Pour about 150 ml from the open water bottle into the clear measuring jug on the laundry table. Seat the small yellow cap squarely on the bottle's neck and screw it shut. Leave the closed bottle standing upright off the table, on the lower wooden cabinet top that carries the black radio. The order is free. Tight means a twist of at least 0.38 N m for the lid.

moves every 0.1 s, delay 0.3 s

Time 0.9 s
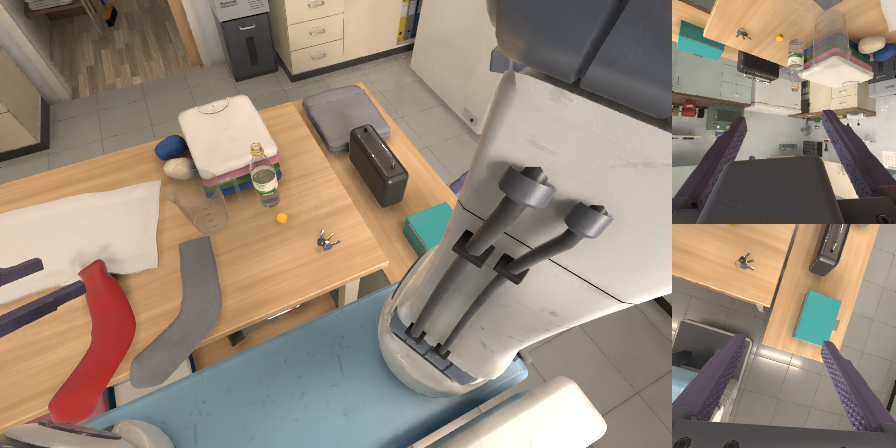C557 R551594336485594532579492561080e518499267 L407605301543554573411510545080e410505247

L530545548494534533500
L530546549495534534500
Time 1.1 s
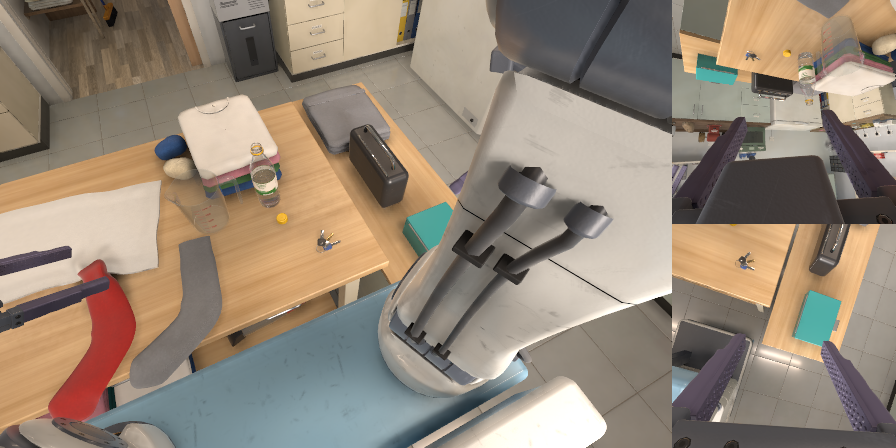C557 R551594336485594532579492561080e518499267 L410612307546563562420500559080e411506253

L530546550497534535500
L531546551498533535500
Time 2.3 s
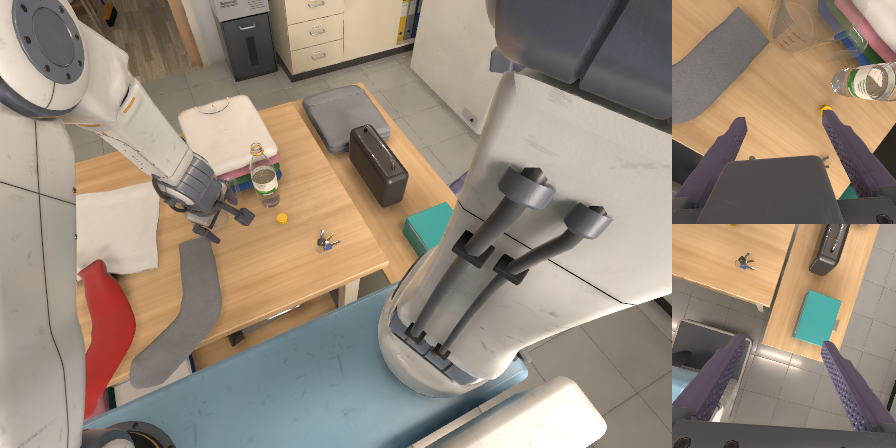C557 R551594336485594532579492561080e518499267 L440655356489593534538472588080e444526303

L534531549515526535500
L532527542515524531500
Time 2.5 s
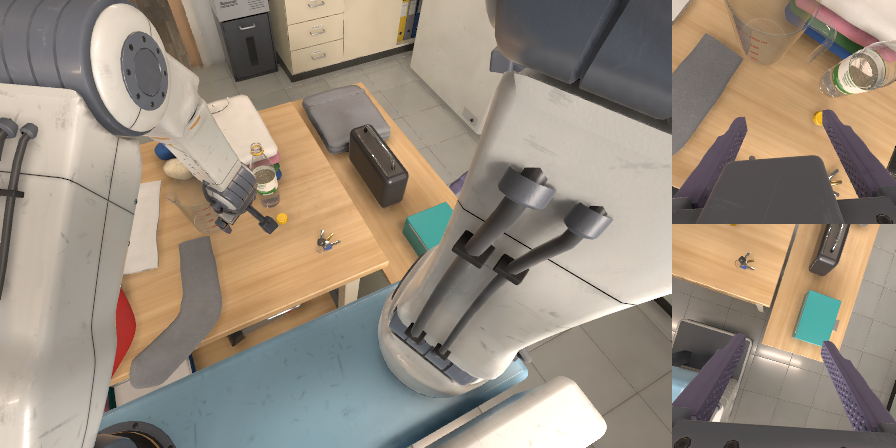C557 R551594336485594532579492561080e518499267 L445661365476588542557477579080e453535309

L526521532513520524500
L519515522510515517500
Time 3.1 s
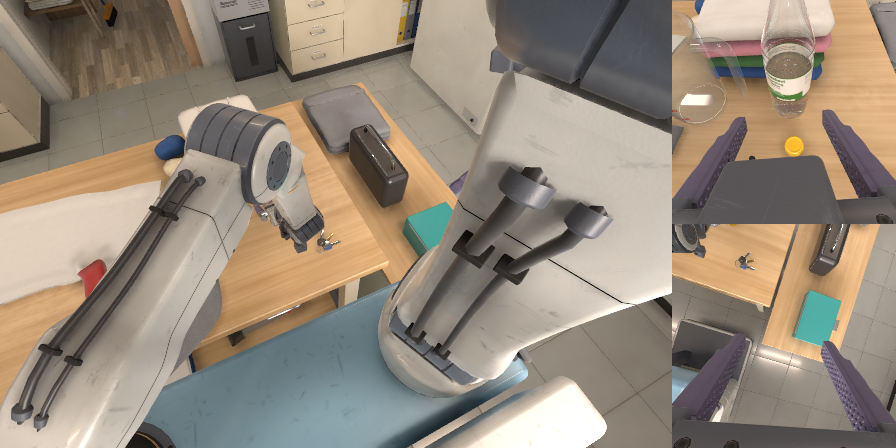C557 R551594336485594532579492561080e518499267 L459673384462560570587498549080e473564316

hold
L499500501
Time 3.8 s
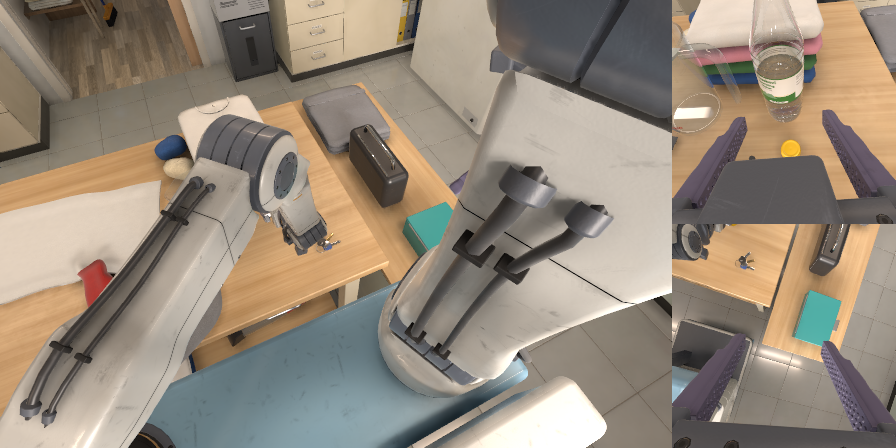C557 R551594336485594532579492561080e518499267 L460674386462557573589500546080e475568316

L480513534
L481512533500500499500
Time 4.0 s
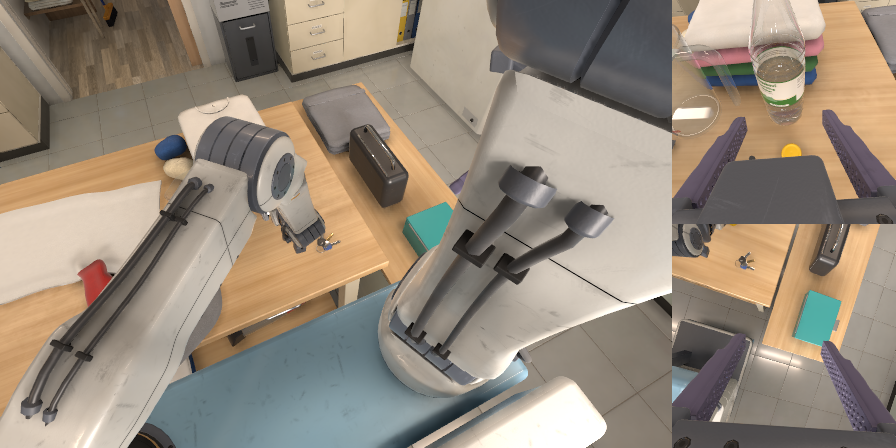C557 R551594336485594532579492561080e518499267 L459675388462557573589500546080e473570317

L483510531
L485507528
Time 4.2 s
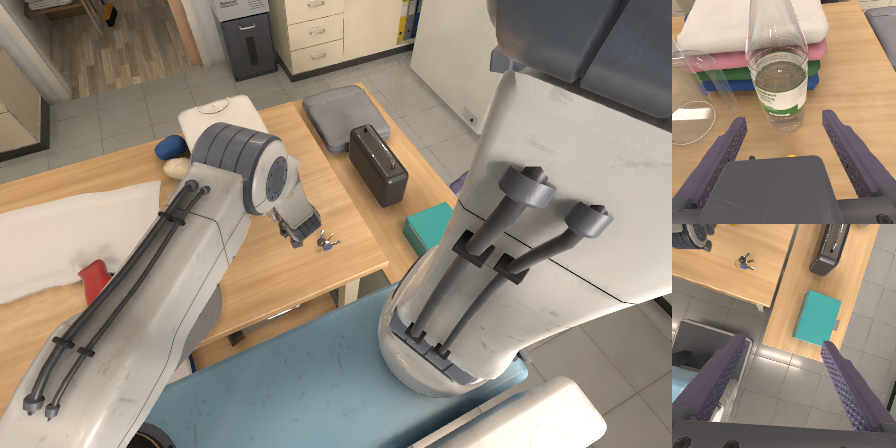C557 R551594336485594532579492561080e518499267 L456677393462557572589500546080e471573318

L487506524
L490504519
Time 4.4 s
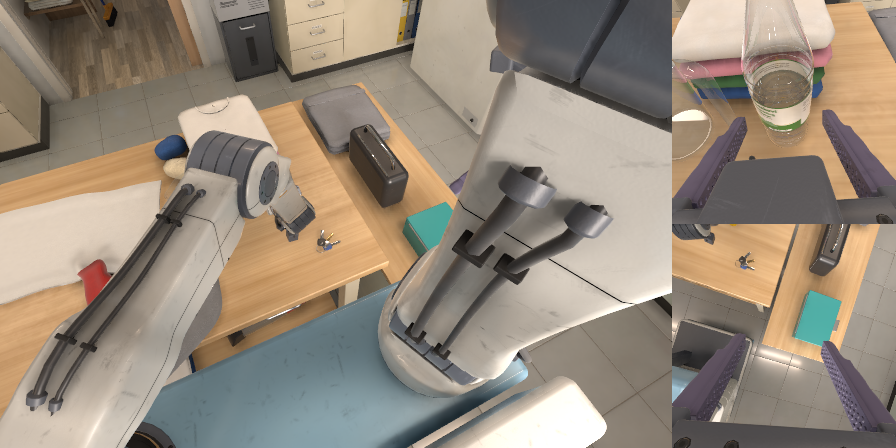C557 R551594336485594532579492561080e518499267 L453679398462558572589500547080e468577319

L493503514
L496502508
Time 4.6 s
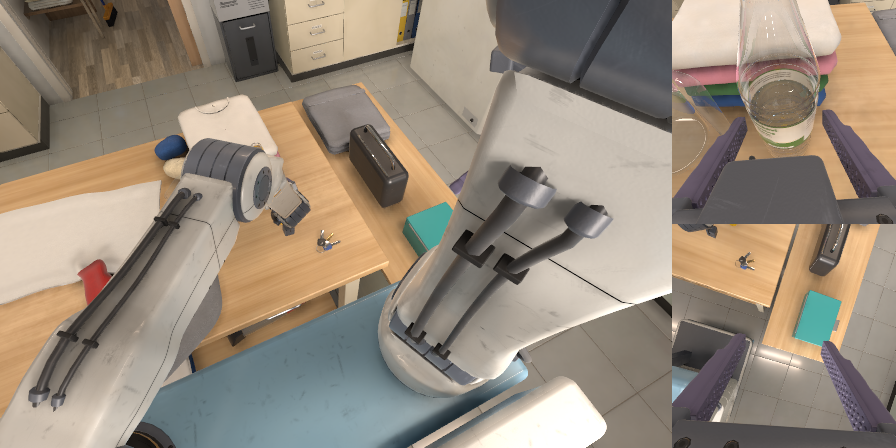C557 R551594336485594532579492561080e518499267 L450680403462558572588500547080e465580320

hold
hold
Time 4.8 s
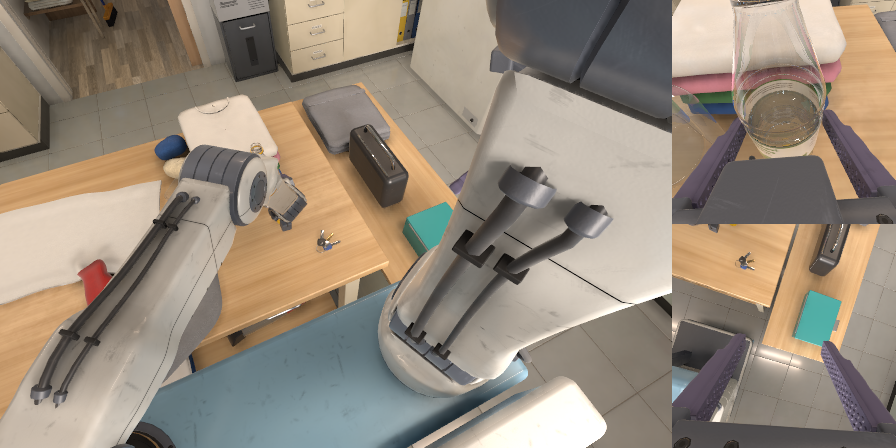C557 R551594336485594532579492561080e518499267 L448681406462558572588500547080e463583320

L500500500500500500496
hold
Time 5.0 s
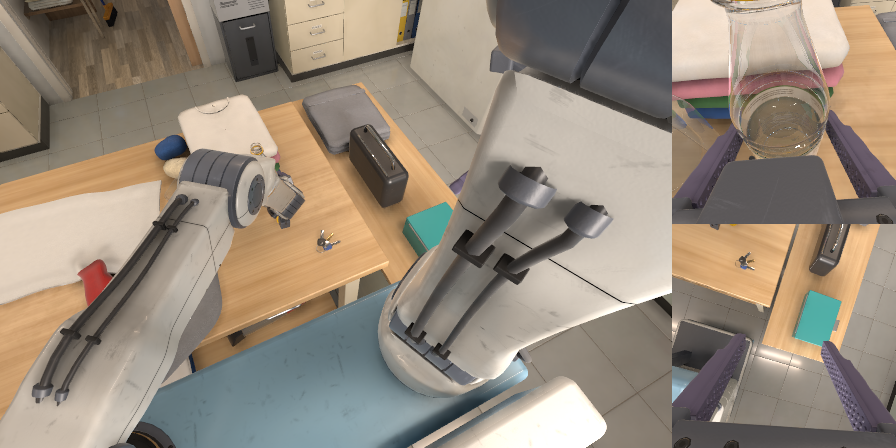C557 R551594336485594532579492561080e518499267 L447681408462558572588500547080e462585321

L500500500500500500496
hold
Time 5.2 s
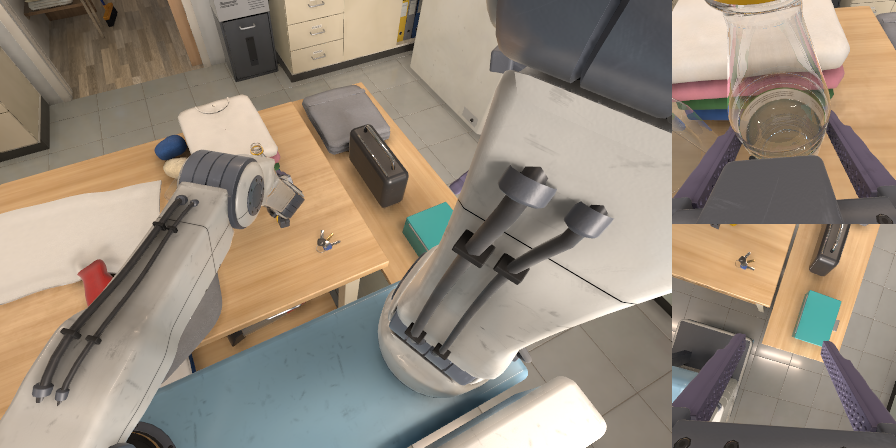C557 R551594336485594532579492561080e518499267 L447681408462558572589500547080e462585321

L500500500500500500496
hold
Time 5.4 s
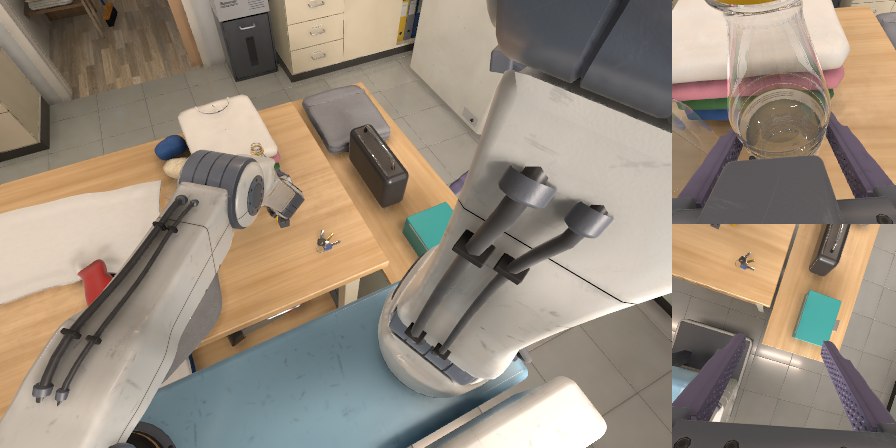C557 R551594336485594532579492561080e518499267 L447682408462558572589500547076e462585321

L500500500500500500496
hold
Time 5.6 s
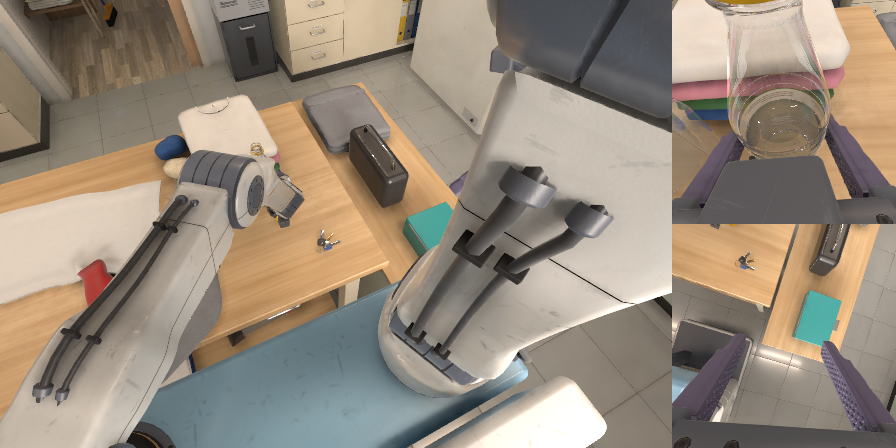C557 R551594336485594532579492561080e518499267 L447682408462558572589500547072e462585321

L500500500500500500496
hold
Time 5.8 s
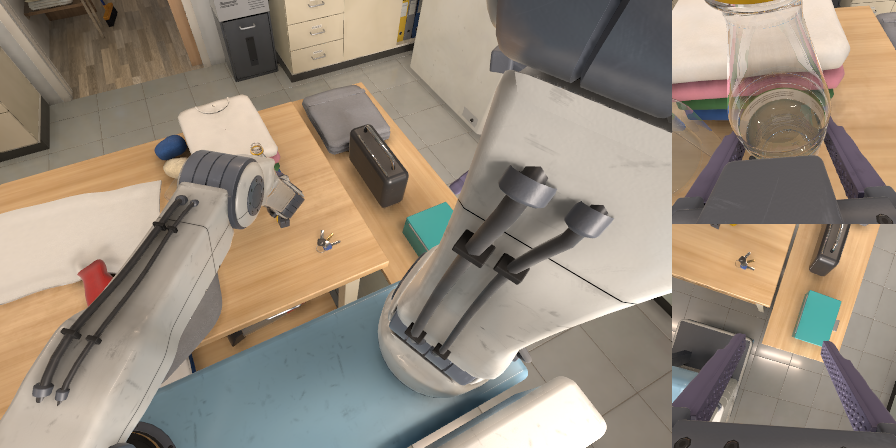C557 R551594336485594532579492561080e518499267 L447682408462558572589500547068e462585321

L500500499500500500496
hold
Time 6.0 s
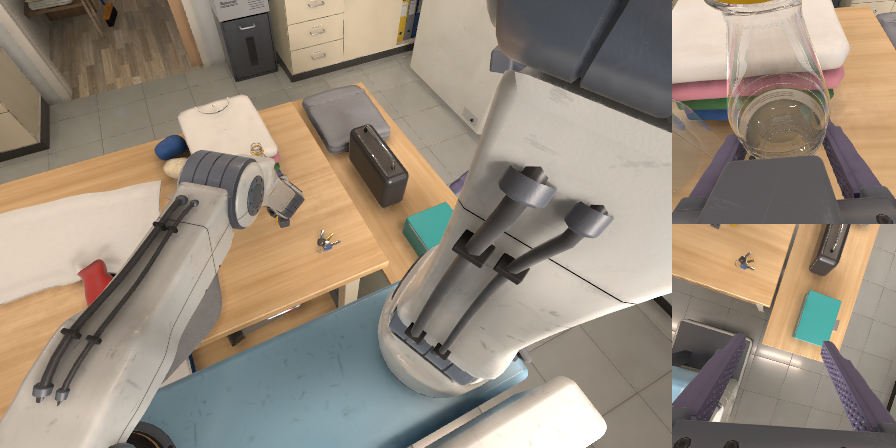C557 R551594336485594532579492561080e518499267 L447682409462558572589500547064e462585321

L500500499500500500496
hold
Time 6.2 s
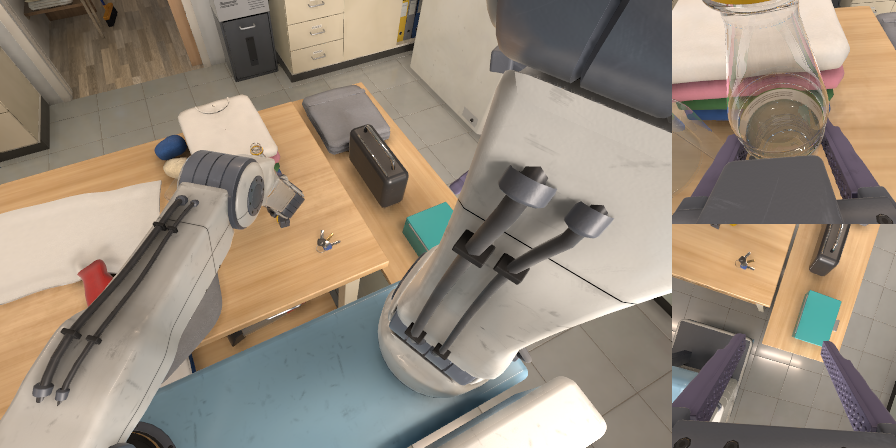C557 R551594336485594532579492561080e518499267 L447682409462558572589500547062e462585321

L500500500500500500506
hold
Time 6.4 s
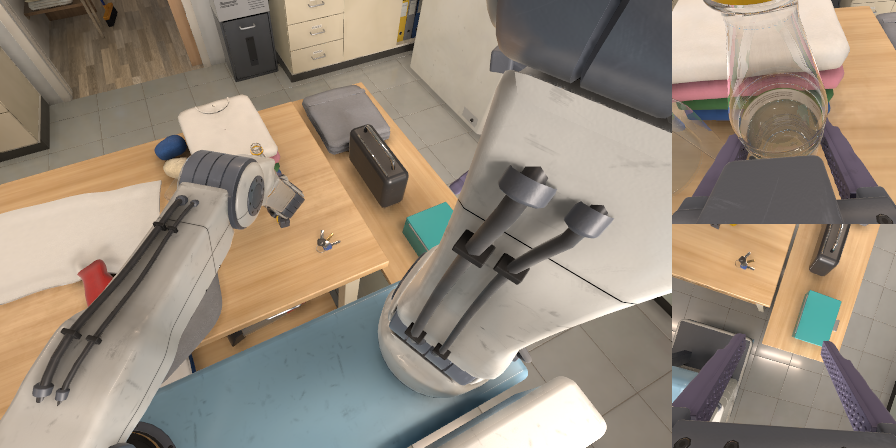C557 R551594336485594532579492561080e518499267 L447682408462558572589500547061e462585321

L500500500500500500506
L500498500
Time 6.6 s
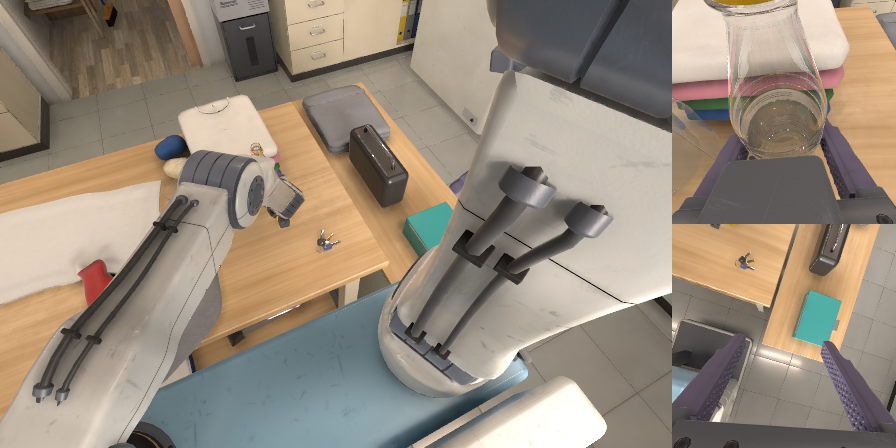C557 R551594336485594532579492561080e518499267 L447681408462558572589500546060e462585321

L499495500
L499487500
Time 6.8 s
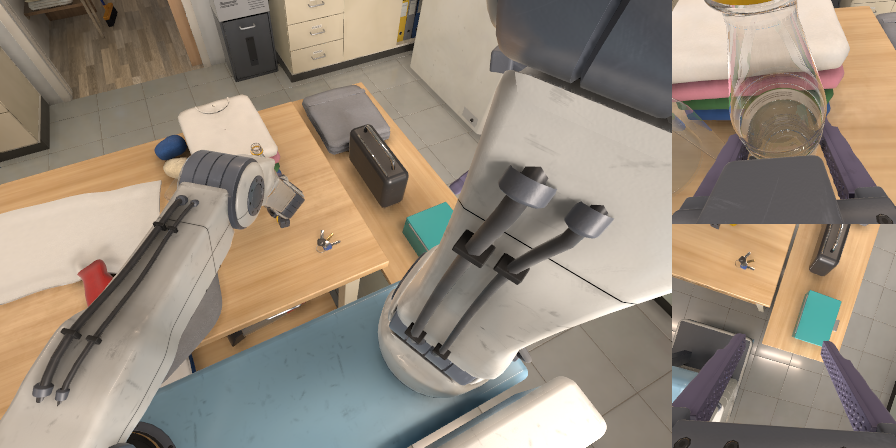C557 R551594336485594532579492561080e518499267 L447681408462558572589500546060e462585321

L500476501501500499506
L500464500502500498500
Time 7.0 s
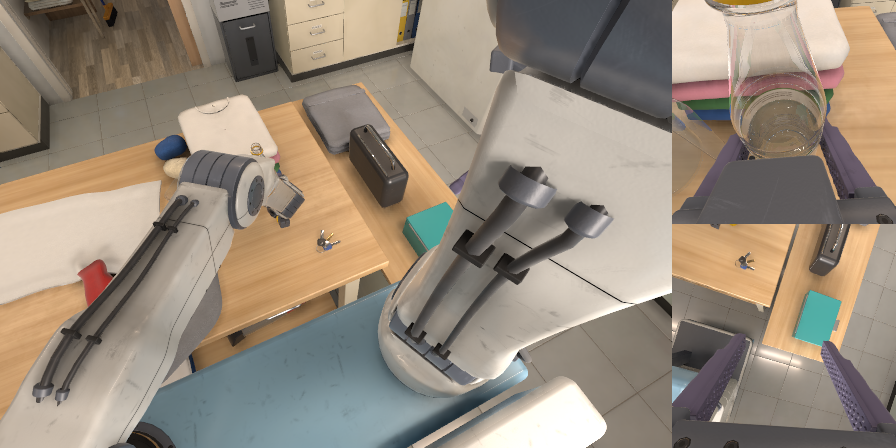C557 R551594336485594532579492561080e518499267 L447681408462558572589500546059e462585321

L500455500502500496500
L499449499502500495500
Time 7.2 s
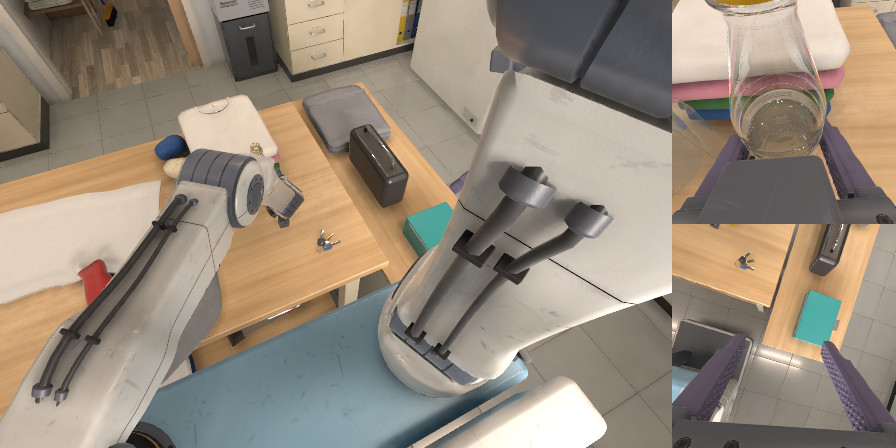C557 R551594336485594532579492561080e518499267 L447681408462558572589500546059e462584321

L498445499503500494500
L498448499504500492500
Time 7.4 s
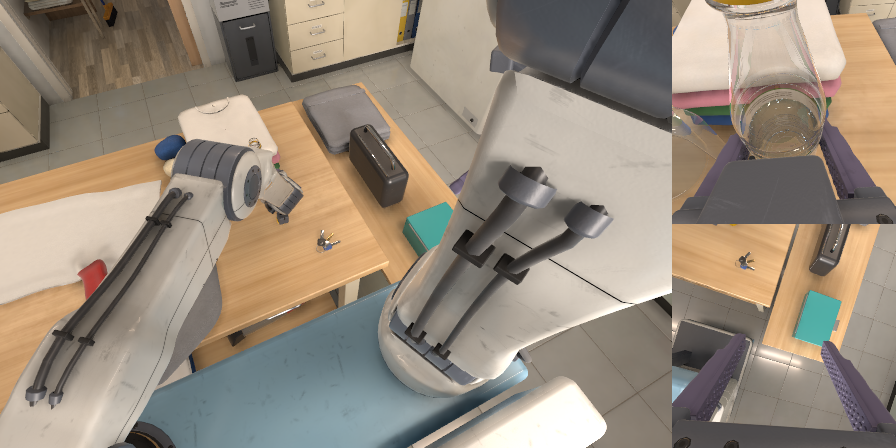C557 R551594336485594532579492561080e518499267 L447676408463558573589499546059e462579321

L497455499506500490500
L496467499507501487500
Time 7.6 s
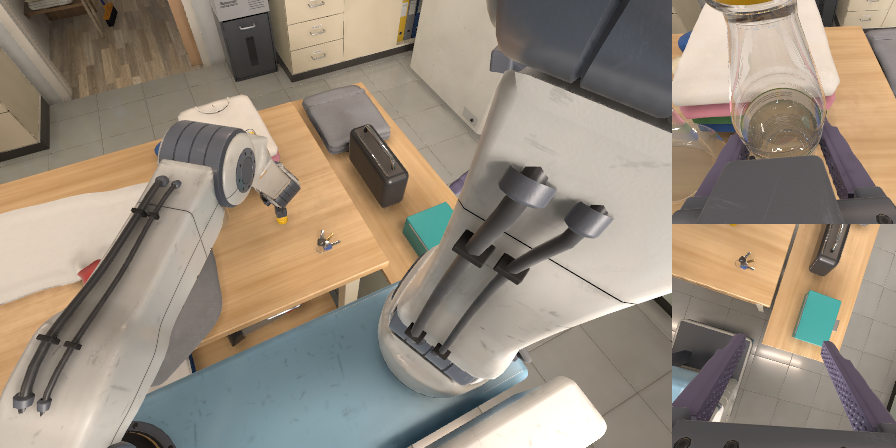C557 R551594336485594532579492561080e518499267 L447668408464558574589496546059e461571320

L496479498508501484500
L496489498509501482500
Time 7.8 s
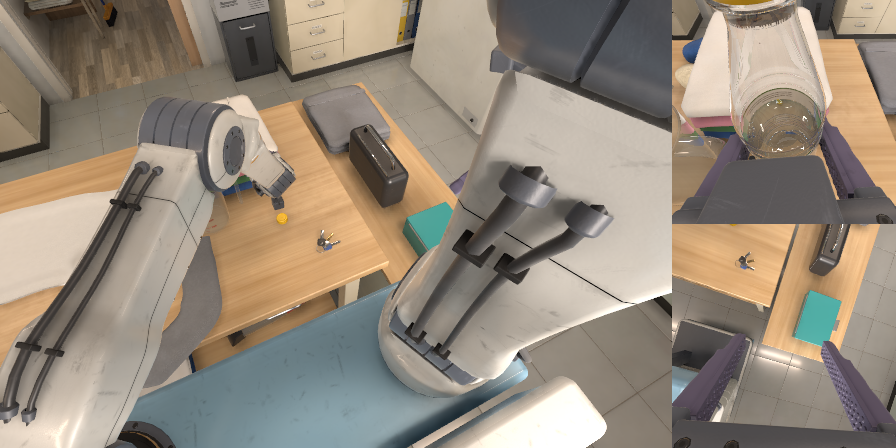C557 R551594336485594532579492561080e518499267 L447659408467557575588491546059e460563319

L496496498509501480500
L496500498510502479500
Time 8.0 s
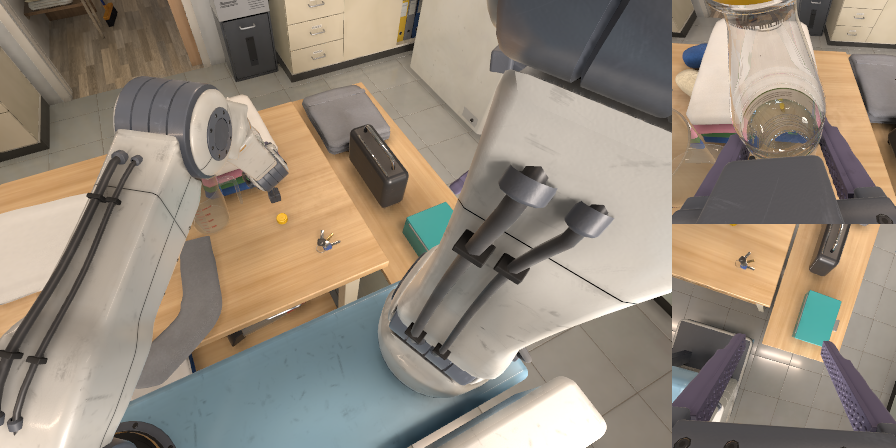C557 R551594336485594532579492561080e518499267 L446653408470557577588484545059e458557318

L495501498510502479500
L495501497510502478500
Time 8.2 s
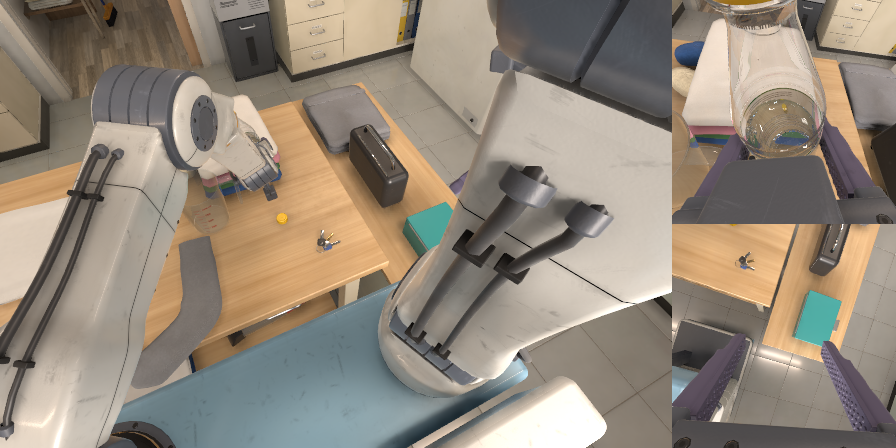C557 R551594336485594532579492561080e518499267 L446651408476555580586474544059e455554318

L496501497510501478500
L496501498510501478500
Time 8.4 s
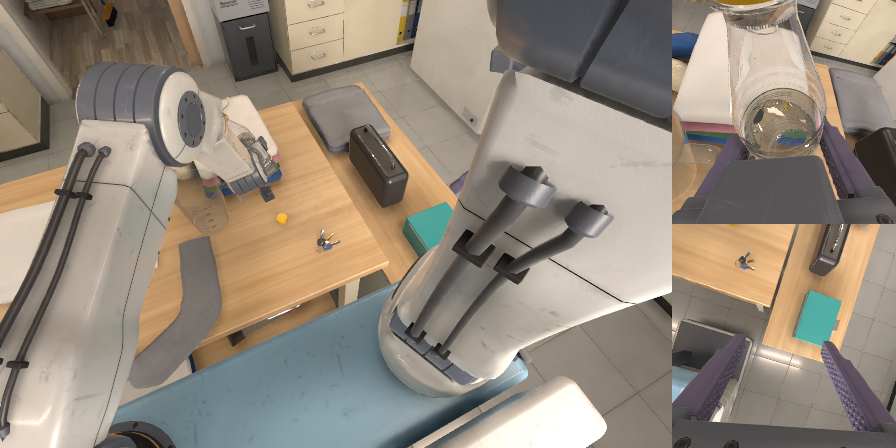C557 R551594336485594532579492561080e518499267 L445651408483553583583462542059e452553318

L496502497510501479500
L496501497510502480500
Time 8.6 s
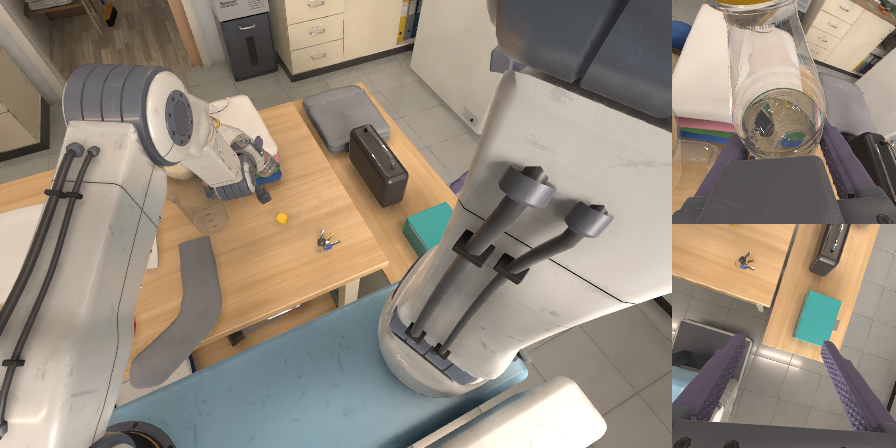C557 R551594336485594532579492561080e518499267 L444651407490550586578451538059e449554318

L496501497509502481500
L496501498508501484500
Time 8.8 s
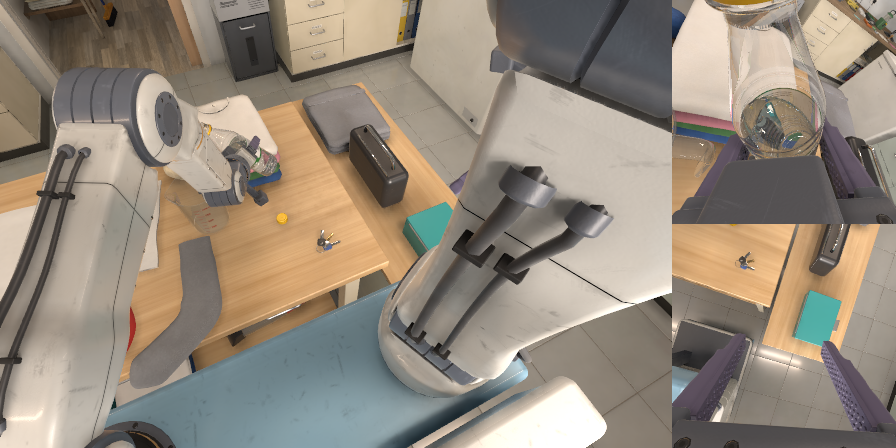C557 R551594336485594532579492561080e518499267 L443651407496546589571439535059e445555319

L497501499506501488500
L498500499504501492500
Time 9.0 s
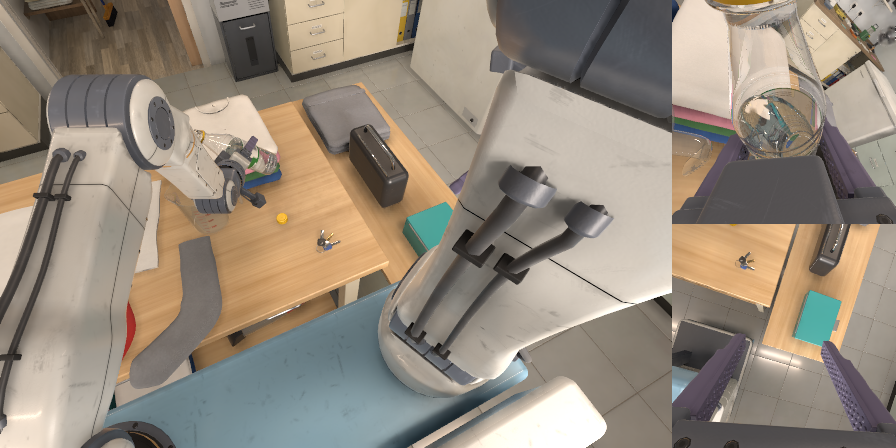C557 R551594336485594532579492561080e518499267 L443652407502541591564430531059e442558320

hold
hold
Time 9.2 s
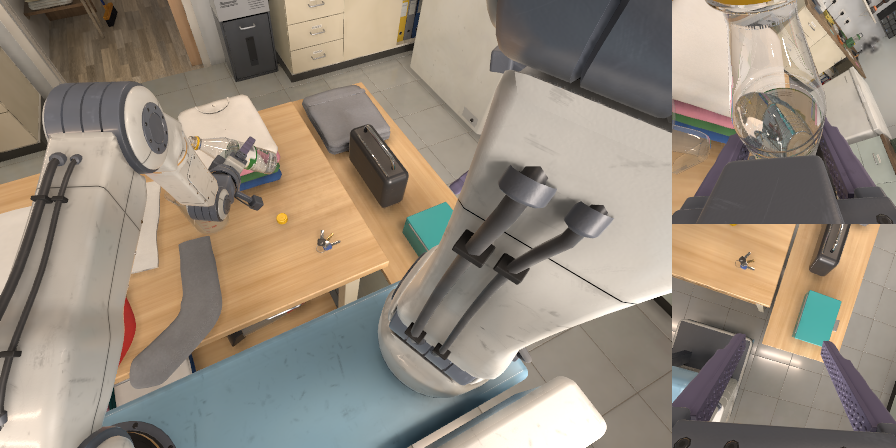C557 R551594336485594532579492561080e518499267 L442652406506537593557422527059e440560320

hold
hold
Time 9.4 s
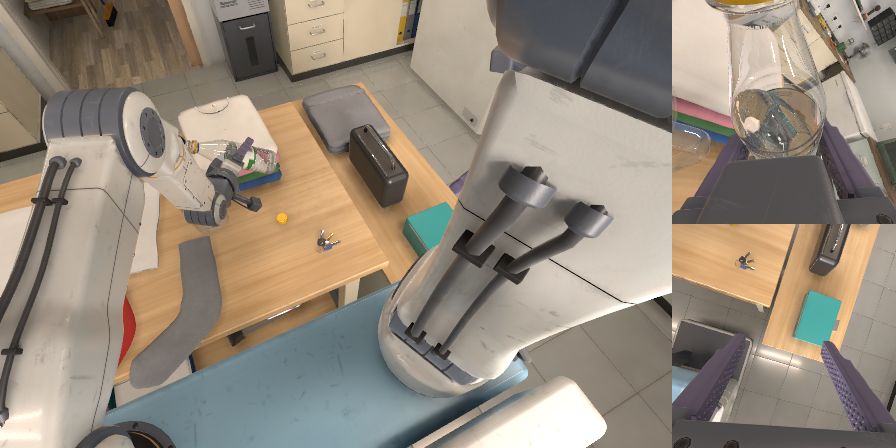C557 R551594336485594532579492561080e518499267 L442652406509534594553419524059e438562321

L501500500501500498500
L502500501502500496500
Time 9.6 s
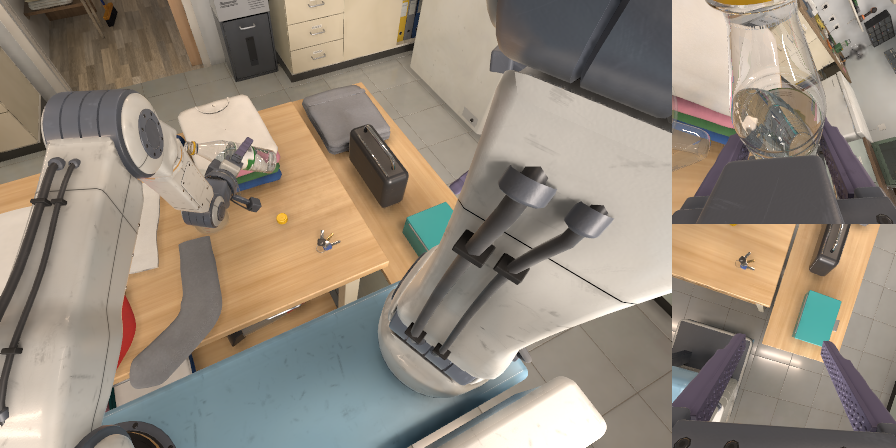C557 R551594336485594532579492561080e518499267 L441652406509533594552418524059e438562321

L504500501504500491500
L506499502506499488500
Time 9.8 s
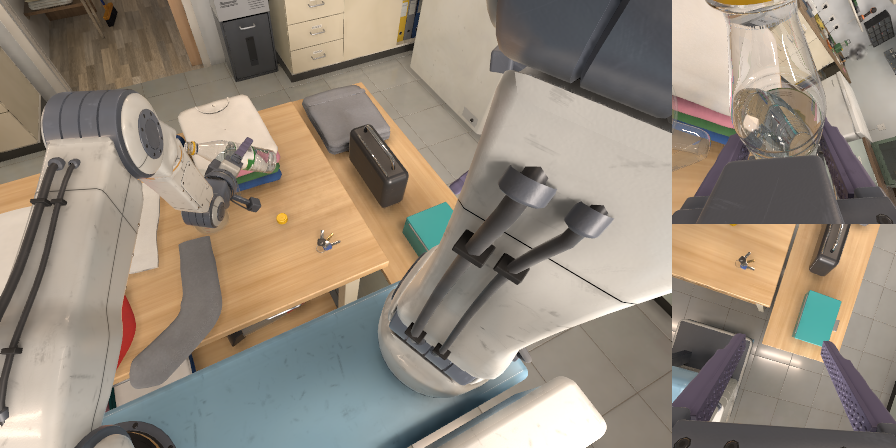C557 R551594336485594532579492561080e518499267 L441652406510533594552418523059e437562321

L507499503507499485500
L508499503508500483500
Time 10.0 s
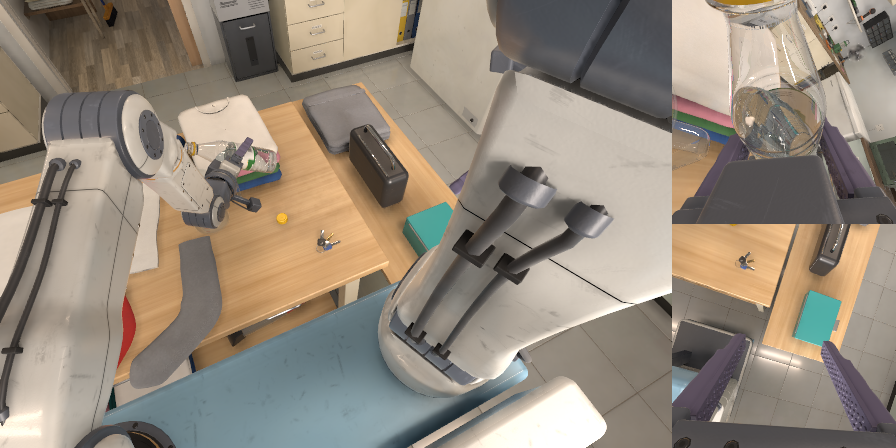C557 R551594336485594532579492561080e518499267 L442652406510532594551417523059e437563321

L508499503508500483500
L506500502508500484500
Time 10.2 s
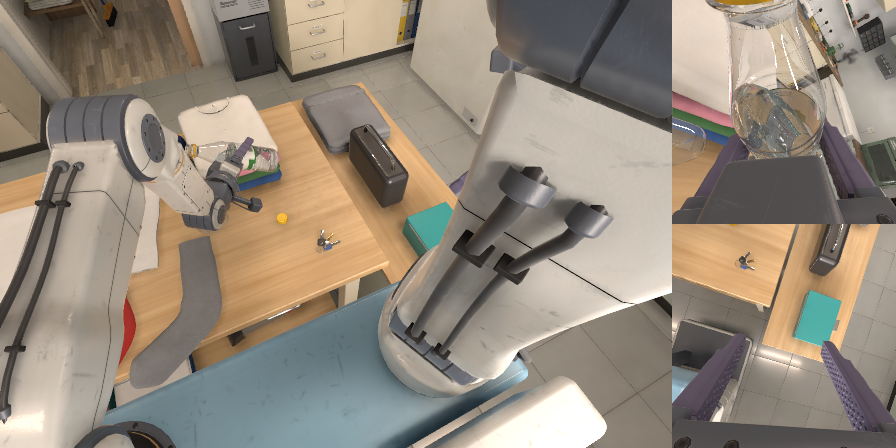C557 R551594336485594532579492561080e518499267 L442652406512529595546413521059e437565321

L505499502507500485500
L504500501506500487500
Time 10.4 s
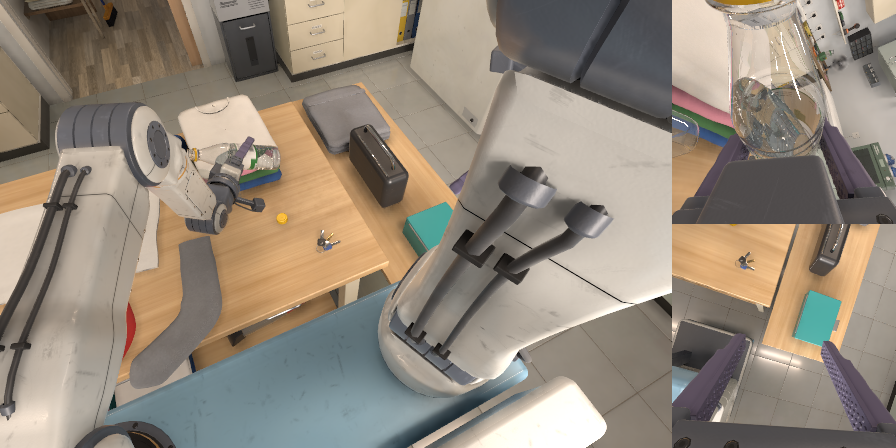C557 R551594336485594532579492561080e518499267 L444652407513524596538409517059e437568322

L502499501505500488500
L502499500505500489500
